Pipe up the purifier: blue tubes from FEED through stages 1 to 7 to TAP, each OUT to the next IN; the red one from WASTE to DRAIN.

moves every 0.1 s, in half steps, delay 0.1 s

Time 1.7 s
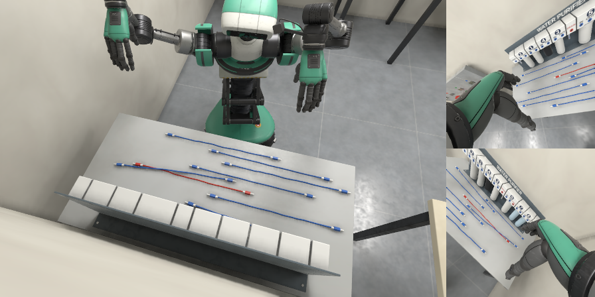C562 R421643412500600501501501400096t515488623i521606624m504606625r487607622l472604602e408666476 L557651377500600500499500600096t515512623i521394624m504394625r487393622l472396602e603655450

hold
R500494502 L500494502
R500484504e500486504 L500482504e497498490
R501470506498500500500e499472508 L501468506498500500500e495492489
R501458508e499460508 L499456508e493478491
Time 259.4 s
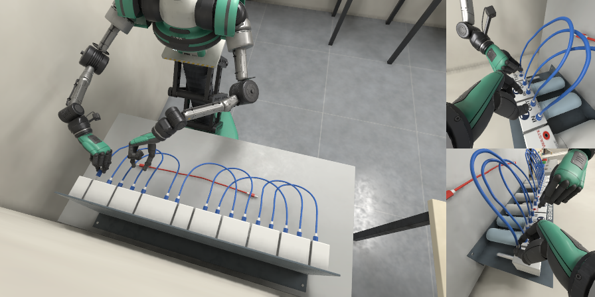C562 R381707334482571432597500475001t517536624i516559626m506545562r490543556l478542551e356684451 L423697333478554419597500475015t515474624i515432626m506457574r490460566l479461560e517695414

hold
hold
Ri502487496
hold
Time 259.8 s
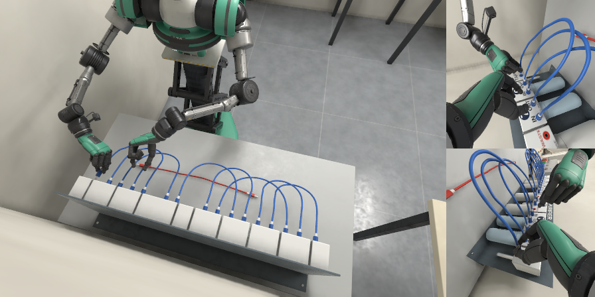C562 R381707334482571432597500475002t517535625i516559626m506545562r490543556l478542551e356684451 L423697333478554419597500475015t515474624i515432626m506457574r490460566l479461560e517695414

hold
hold
hold
R498500499498494500500
R497500497498486500500
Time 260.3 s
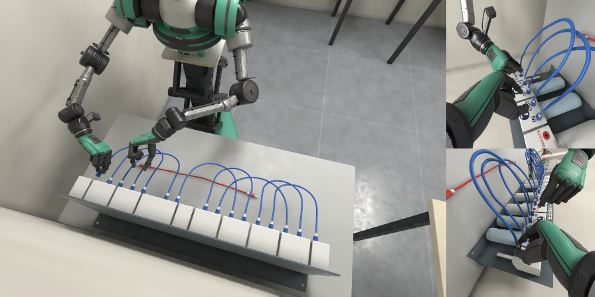C562 R381707334483571431597500476001t517536624i516559626m506545562r490543556l478542551e356684451 L423697333478554419597500475015t515474624i515432626m506457574r490460566l479461560e517695414

R496500493498484500500
R496500491498488500500
R495498489500494500500
R497498488
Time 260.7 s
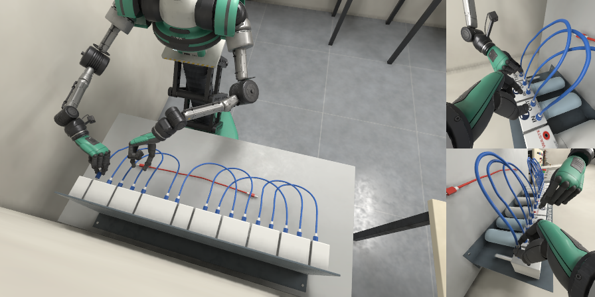C562 R380707332489570429599500484001t517536624i516559626m506545562r490543556l478542551e358683449 L423697333478554419597500475015t515474624i515432626m506457574r490460566l479461560e517695414

R499498488
R498500490
R498498492
Rt500516494i503483494
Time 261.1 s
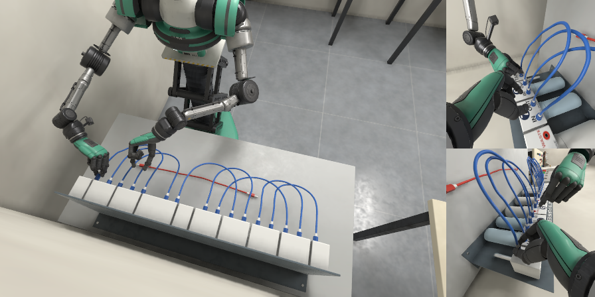C562 R380707330489570430599500485001t518536624i516559626m506545562r490543556l478542551e360682447 L423697334478554419597500475015t515474624i515432626m506457574r490460566l479461560e517695414

Rt500519493i504480492
Rt500521491i504477490
Rt500524490i504475489
Rt500526488i502472487
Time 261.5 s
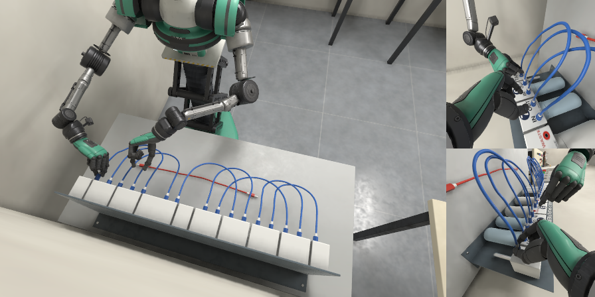C562 R380707330489570430599500484000t518537624i520559626m506545562r490543556l478542551e360682447 L423697333478554419597500475015t515474624i515432626m506457574r490460566l479461560e517695414

Rt501527488i501471486
hold
hold
hold
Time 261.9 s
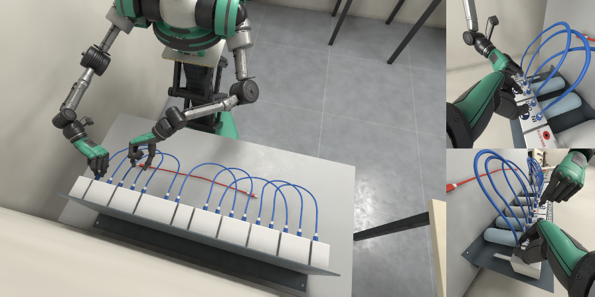C562 R380707330489570430599500485000t517537624i516559626m506545562r490543556l478542551e360682447 L423697333478554419597500475015t515474624i515432626m506457574r490460566l479461560e517695414

R494500491498496500500
R490502486498490500500t502531485i507468484
R486502479500486500500i507467483
R486504477500484500500t502532484
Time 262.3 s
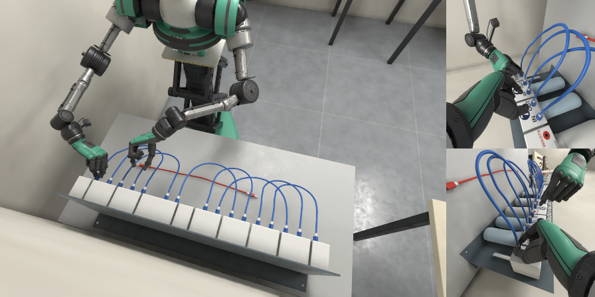C562 R379707328495570429600500492000t519538624i516559626m506545562r490543556l478542551e362680444 L423696334478554419597500475015t515474624i515432626m506457574r490460566l479461560e517695414

R483502473499484502500t501531484i507466482
R483502471499486502500
R483504473498488500500
R486504477498492500500t497527487
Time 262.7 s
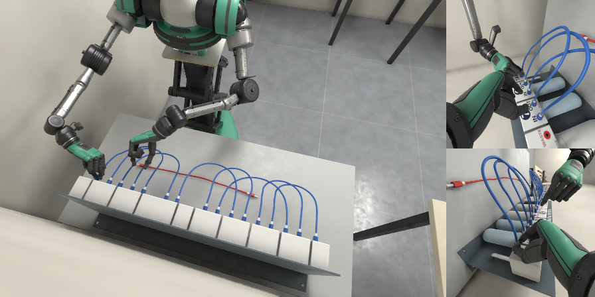C562 R378707327502570429600500502000t524542622i516562626m506545562r490543556l478542551e368672438 L423696334478554418597500475015t515474624i515432626m506457574r490460566l479461560e517695415

R487506481498496500500
R489504480500498500500
R489506482
hold
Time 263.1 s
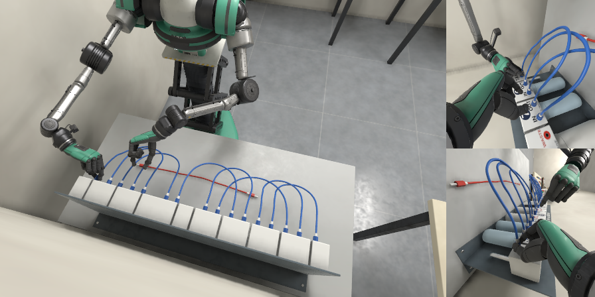C562 R378706326505570429600499507000t526545621i515564627m506545562r490543556l478542551e372666434 L423696334478554418597500475015t515474624i515432626m506457574r490460566l479461560e517695414

R492508485499504502500
hold
hold
R495506489t496517492i506470487
